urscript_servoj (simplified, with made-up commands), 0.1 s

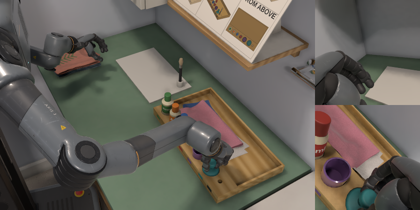R joints 34 60 -55 87 65 -41 8, 606 -304 65, -13 -3 -99, 90 42 -13, 19, tips 17 27 123, 25 66 124, 6 61 123, -14 43 56. L joints -43 32 -27 130 -55 -60 121, 361 289 136, 54 -4 -84, -46 -85 -26, 30, tips 17 -23 124, 26 -70 125, 6 -71 124, -13 -40 67. Torso joints 743. Camera 261 -930 991, 19 70 -69, 96 -27 -1
right: servoj([0.6002, 1.0483, -0.9620, 1.5136, 1.1406, -0.7176, 0.1355])
right: rq_move(204)
right: set_thumb([0.017, 0.027, 0.123])
right: set_index([0.025, 0.066, 0.124])
right: set_middle([0.006, 0.061, 0.123])
right: set_ring([-0.014, 0.043, 0.056])
left: servoj([-0.7474, 0.5666, -0.4783, 2.2713, -0.9530, -1.0494, 2.1123])
left: rq_move(174)
left: set_thumb([0.017, -0.023, 0.124])
left: set_index([0.026, -0.070, 0.125])
left: set_middle([0.006, -0.071, 0.124])
left: set_ring([-0.013, -0.040, 0.067])
set_torso([0.743])

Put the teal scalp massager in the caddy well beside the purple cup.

right: servoj([0.6024, 1.0500, -0.9604, 1.5153, 1.1431, -0.7207, 0.1349])
right: rq_move(158)
right: set_thumb([0.017, 0.017, 0.123])
right: set_index([0.026, 0.076, 0.125])
right: set_middle([0.006, 0.075, 0.124])
right: set_ring([-0.014, 0.042, 0.061])
left: rq_move(173)
left: set_thumb([0.017, -0.023, 0.123])
left: set_middle([0.006, -0.071, 0.125])
